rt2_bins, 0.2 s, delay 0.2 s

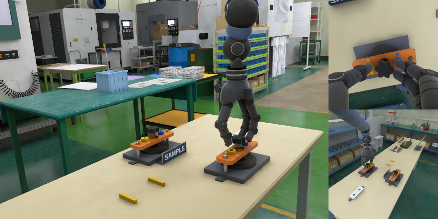R 658 -140 100, -1 0 -100, -82 -58 0, 49, tips 0 -37 176, 15 35 178, -15 35 178. Base. Camera 833 729 417, 5 -97 -25, -100 -3 -6

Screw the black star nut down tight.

0 127 128 128 128 128 203 172 128 128 128 128 128 128 128 128 128 128 128 128
